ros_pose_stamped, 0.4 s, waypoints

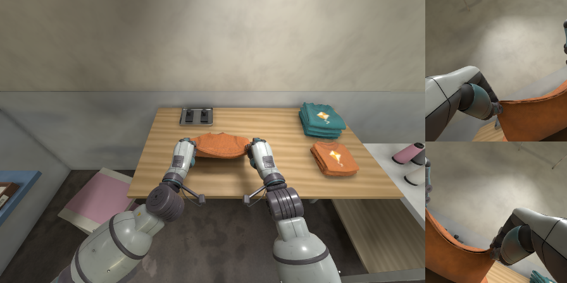R 614 -149 157, 78 13 -61, 62 3 79, 0, tips 20 46 154, 29 63 155, 7 60 155. L 614 79 159, 78 -14 -62, -62 2 -78, 0, tips 26 -53 153, 25 -69 156, 7 -57 153. Base. Head 0 48. Camera 189 0 672, 67 0 -74, 0 -100 0
right_pose: {position: {x: 0.6143, y: -0.1488, z: 0.1570}, orientation: {x: 0.606, y: 0.664, z: 0.346, w: 0.270}}
right_gripper: {position: 0.0000}
right_thumb: {thumb_x: 0.0204, thumb_y: 0.0461, thumb_z: 0.1541}
right_index: {index_x: 0.0289, index_y: 0.0629, index_z: 0.1549}
right_middle: {middle_x: 0.0068, middle_y: 0.0599, middle_z: 0.1545}
left_pose: {position: {x: 0.6142, y: 0.0788, z: 0.1590}, orientation: {x: -0.607, y: 0.663, z: -0.350, w: 0.264}}
left_gripper: {position: 0.0000}
left_thumb: {thumb_x: 0.0259, thumb_y: -0.0532, thumb_z: 0.1535}
left_index: {index_x: 0.0245, index_y: -0.0694, index_z: 0.1558}
left_middle: {middle_x: 0.0065, middle_y: -0.0570, middle_z: 0.1526}
base: {forward: 0.0000, left: 0.0000, turn_left: 0.000}
head: {pan: 0.000, tilt: 0.837}

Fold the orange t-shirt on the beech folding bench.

right_pose: {position: {x: 0.5776, y: -0.1480, z: 0.1215}, orientation: {x: 0.591, y: 0.652, z: 0.371, w: 0.297}}
right_thumb: {thumb_x: 0.0253, thumb_y: 0.0783, thumb_z: 0.1406}
right_index: {index_x: 0.0281, index_y: 0.0411, index_z: 0.1457}
right_middle: {middle_x: 0.0071, middle_y: 0.0507, middle_z: 0.1493}
left_pose: {position: {x: 0.5776, y: 0.0798, z: 0.1245}, orientation: {x: -0.594, y: 0.649, z: -0.374, w: 0.293}}
left_thumb: {thumb_x: 0.0248, thumb_y: -0.0816, thumb_z: 0.1412}
left_index: {index_x: 0.0289, index_y: -0.0456, index_z: 0.1464}
left_middle: {middle_x: 0.0068, middle_y: -0.0517, middle_z: 0.1500}
base: {forward: 0.0000, left: -0.0001, turn_left: 0.000}
